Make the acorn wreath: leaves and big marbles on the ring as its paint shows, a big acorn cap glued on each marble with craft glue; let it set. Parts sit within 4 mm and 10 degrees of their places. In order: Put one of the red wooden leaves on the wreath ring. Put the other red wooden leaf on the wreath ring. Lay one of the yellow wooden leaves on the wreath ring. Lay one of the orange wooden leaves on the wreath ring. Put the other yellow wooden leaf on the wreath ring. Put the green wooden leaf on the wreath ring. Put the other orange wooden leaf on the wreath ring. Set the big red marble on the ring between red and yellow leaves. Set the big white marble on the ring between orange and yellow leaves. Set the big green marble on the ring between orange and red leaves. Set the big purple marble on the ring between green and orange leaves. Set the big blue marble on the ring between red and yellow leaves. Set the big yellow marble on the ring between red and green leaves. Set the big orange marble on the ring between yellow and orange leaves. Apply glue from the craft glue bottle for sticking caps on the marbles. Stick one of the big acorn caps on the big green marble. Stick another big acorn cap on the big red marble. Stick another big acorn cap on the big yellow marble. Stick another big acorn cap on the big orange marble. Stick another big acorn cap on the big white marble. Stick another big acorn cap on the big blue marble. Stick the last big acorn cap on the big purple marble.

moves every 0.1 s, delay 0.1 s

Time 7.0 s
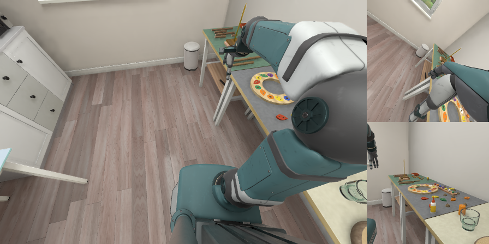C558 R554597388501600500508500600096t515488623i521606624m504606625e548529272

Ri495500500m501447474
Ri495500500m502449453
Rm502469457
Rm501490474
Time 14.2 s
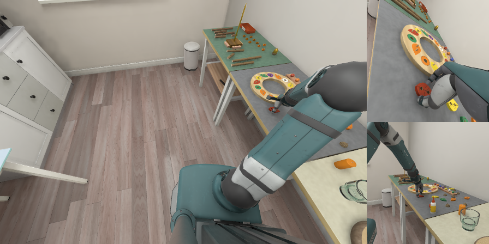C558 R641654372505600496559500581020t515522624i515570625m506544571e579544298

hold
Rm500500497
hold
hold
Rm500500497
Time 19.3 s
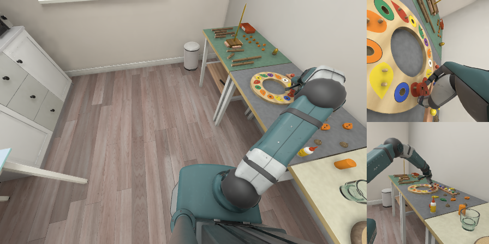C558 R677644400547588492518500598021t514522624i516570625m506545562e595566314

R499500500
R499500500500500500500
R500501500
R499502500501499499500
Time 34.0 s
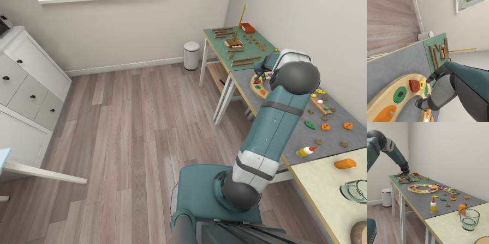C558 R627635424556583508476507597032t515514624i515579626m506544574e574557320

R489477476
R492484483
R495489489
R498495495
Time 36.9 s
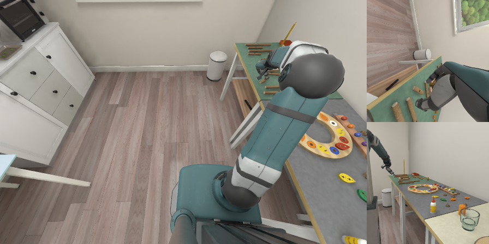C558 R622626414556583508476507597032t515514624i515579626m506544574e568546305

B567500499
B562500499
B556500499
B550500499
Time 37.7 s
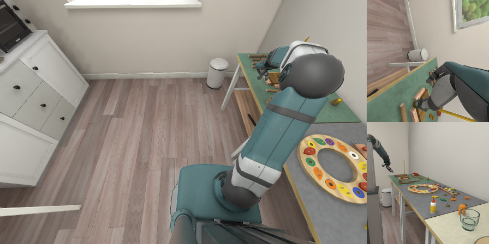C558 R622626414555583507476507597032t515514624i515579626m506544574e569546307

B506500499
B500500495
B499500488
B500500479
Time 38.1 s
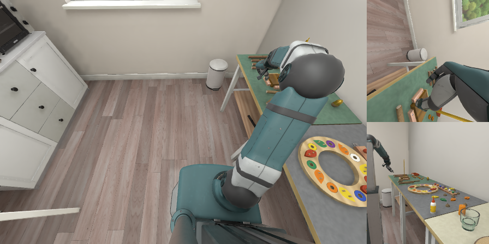C558 R623626414556583508476507597032t515514624i515579626m506544574e569546309

R501500501 B500500470
R501500500 B500500462
B500500455
B500500448
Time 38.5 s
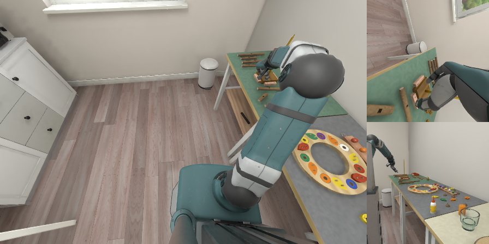C558 R623626414556583508476507597032t515514624i515579626m506544574e568546309

R501500500 B500500441
B500500435
B500500430
B500500426
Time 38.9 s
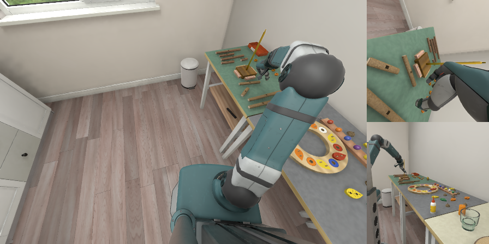C558 R623626414556583507476507597032t515514624i515579626m506544574e567546309

R500500499 B500500421
R501500499 B500500418
B500500415
B500500414
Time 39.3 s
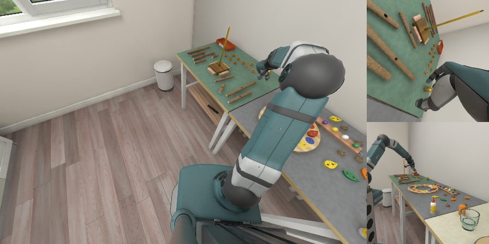C558 R623626414556583507476508597032t515514624i515579626m506544574e567546309

B500500412
B500500413
B500500413
B500500414
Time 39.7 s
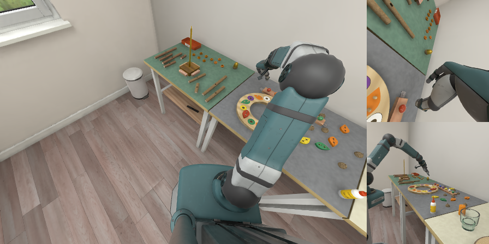C558 R623626414556583507476508597032t515514624i515579626m506544574e567546309

B500500417
B500500420
B500500424
B500500428
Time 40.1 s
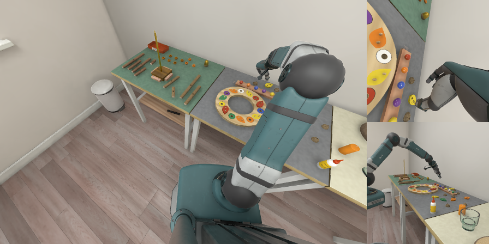C558 R623626414556583507476508597032t515514624i515579626m506544574e567546309

R500500500 B500500434
B500500440
B500500446
R500500500 B500500452
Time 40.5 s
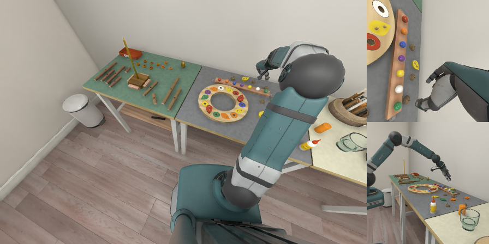C558 R623626414556583507476507597032t515514624i515579626m506544574e568546309

B500500460
R499499500 B500500468
B500500477
R499500500 B500500484
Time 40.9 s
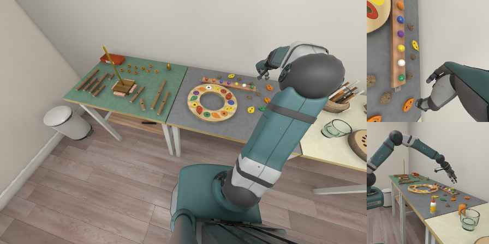C558 R623626414556583507476507597032t515514624i515579626m506544574e568546309

R499500501
hold
R500500500
hold
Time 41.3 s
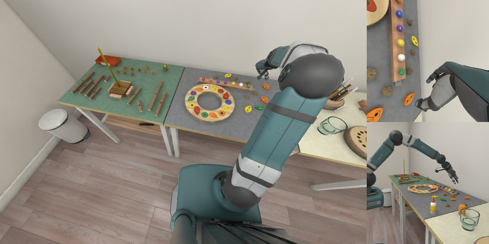C558 R622626414555583508476507597032t515514624i515579626m506544574e569546309

hold
hold
R494503505500499500500
R488506512501498501500
R479510520501497502500
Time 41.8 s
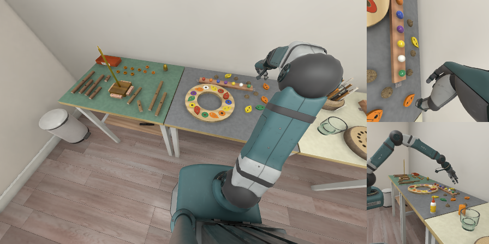C558 R621627416555583508475507597032t515514624i515579626m506544574e569546309

R473513526501497502500
R468515531502496502500
R465517534502496502500t500499500i500502500
R463518535502496503500
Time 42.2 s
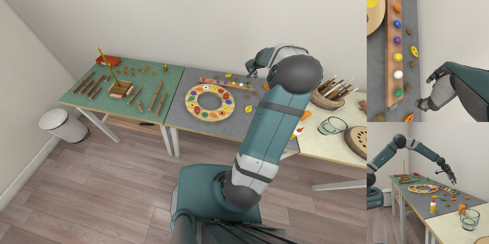C558 R610632427552584512470505595032t515514624i515579626m506544574e567550315

R463518535501496503500
R463518534501496502500
R464518534502496502500
R467517531502497502500
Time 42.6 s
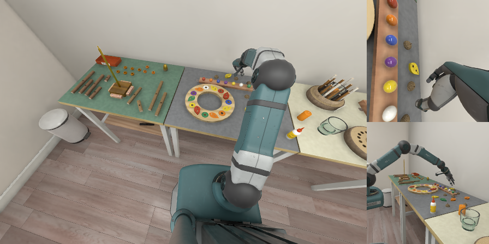C558 R595640441548586516465502593034t515514624i515580626m506544574e564559325

R471515526501497502500
R480513518501498501500
R487510511501499501500
R494506505
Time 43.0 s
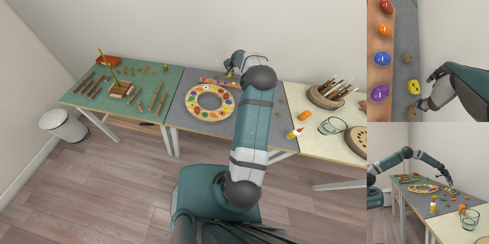C558 R585646451546587519461500592034t515514624i515580626m506544574e561568333

hold
hold
hold
R500505500
R500511500500499499500
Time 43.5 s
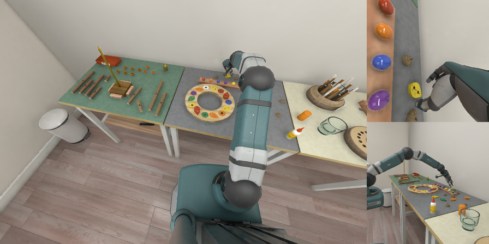C558 R584647451545587520461499592034t515514624i515580626m506544574e560570334

R500514500
R500513500t500505500i500495500
R500511500
R500509500t500505500i500495500
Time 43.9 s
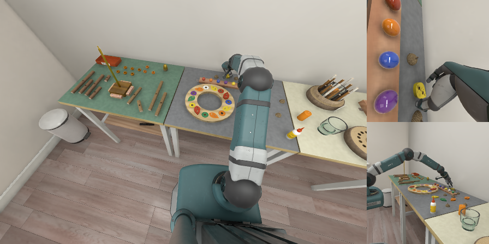C558 R584652452546587520460500592033t515514624i515580626m506544574e560572335

R500505500t500504500i500494500
Rt500504500i500494500
Rt501504500i500494500
Rt501504500i500493500
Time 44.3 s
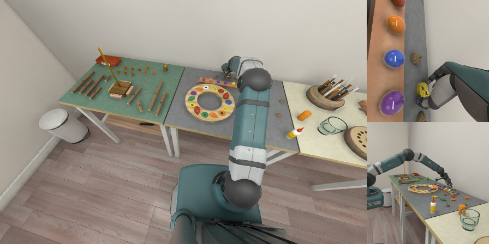C558 R584654452546587520460500592024t514519624i515573626m507544574e560573336

Rt501505500i501493500
Rt501503499i501495499
Rt501507499i501492498m500500498
Rt501511498i502489497m500500497
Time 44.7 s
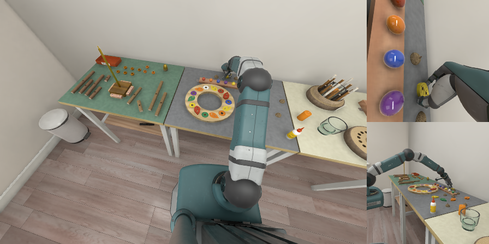C558 R584654452546587520460500592022t514521625i515570626m507544574e560573336

Rm500500497
R500501500499502502500t502513498i502488498m500500497
R500501500499504504500m500500497
R501501501498507507500m500500497
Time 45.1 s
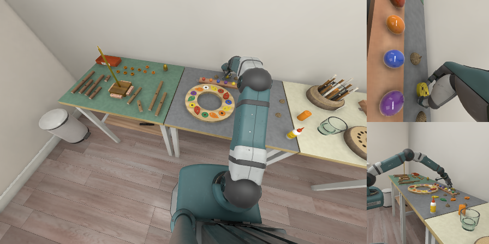C558 R584654452545587519461499592021t514521624i515569626m507544571e560573336

R502501501496509509500
R502501501496511511500t502512498i501489497m500500497
R502501501497512511500
R503501501497512510500
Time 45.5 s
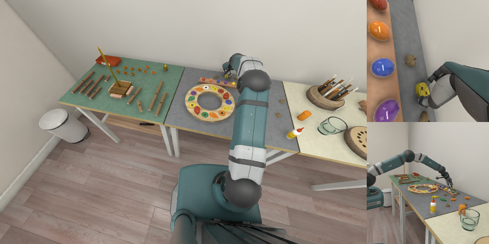C558 R584654452536592511472499596020t515521625i515569626m507544567e561575337

R503501501498510509500t502509498i501492498m500500498
R502501501499508506500t501503500i501497500m500501500
R501501500499505504500t500499500i500501500m500500501
R501501500499503502500t500497500i500503500
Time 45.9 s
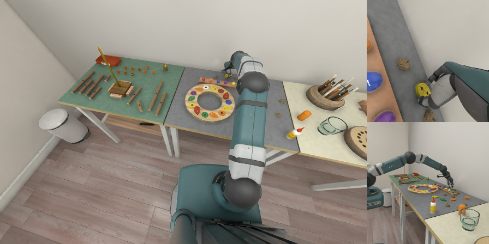C558 R584654452526597504486499599021t514521624i515569626m507544565e562578338

Rt500495500i500505500
Rt501496500i500508500m500500504
Rm500500506
R500501500t501507500i500495500m499500507
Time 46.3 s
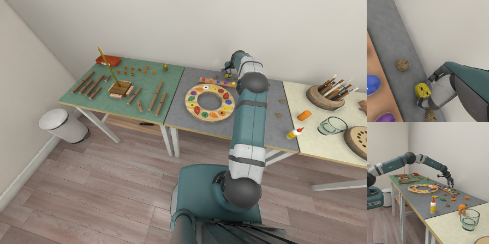C558 R585654452524597503489500599027t514516625i515573626m507544567e562579338

Ri500495500
Ri500494500
Rt501506500i500493500m500500501
R500501500500500500500t501503499i501495499
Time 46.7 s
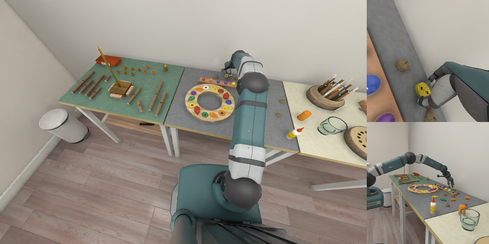C558 R585653452524597503489500599022t515520625i515572626m506544574e562579338

Rt501507498i501492498m500500498
Rt501511498i501488497m500500497
Rm500500497
Rt501511498m500500497
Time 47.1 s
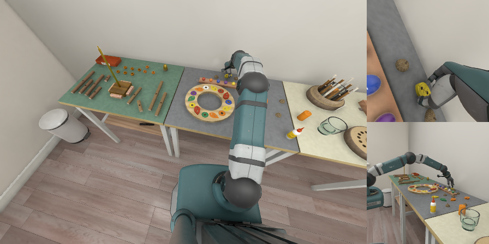C558 R584654452524597503489499599021t515521624i515570625m506544572e562578338

Rm500500497
Rm500500497
R500500500
R500499500t501509498i502491498m500500497
Rt501508498i502492498m500500497
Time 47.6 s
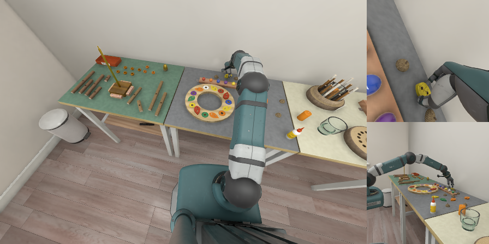C558 R584654452524597503489500599020t515522624i515570625m506544568e562578338

R500497500t500505499i501495499m500500497
R500494500m500501499
R500488499
R499482496m500500501
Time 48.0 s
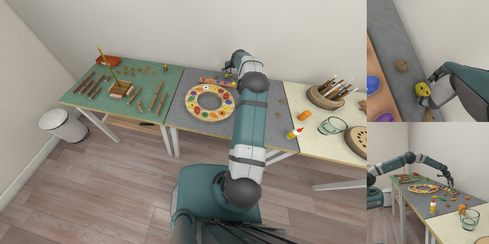C558 R584652452524597503489500599021t515521624i515570625m506544565e562578338

R497478485
R493476471
R490480458
R488487450m500500501
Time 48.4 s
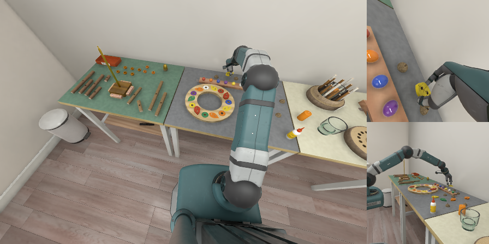C558 R583643443524597504489499599021t515521624i515570625m506544566e561568332

R488494446t501507499i501493499
R488498444t501508499i501492499m500501499
R488500444499500500500t501509499i501491498m500501498
R487501444t500510499i501490498
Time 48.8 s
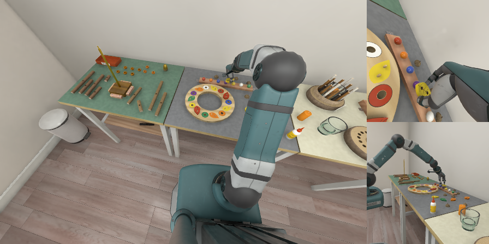C558 R578641421524597504488499599021t515521624i515570626m506544566e558549316

R487500445t500511498i501489497m500500498
R488500444499499500500
R488500444
R488501445t501512498
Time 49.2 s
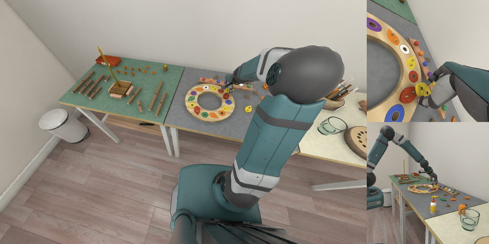C558 R572641398524597504487499599021t514521624i515569625m506545563e554538300

R488502447
R489504452
R491505462
R494507476
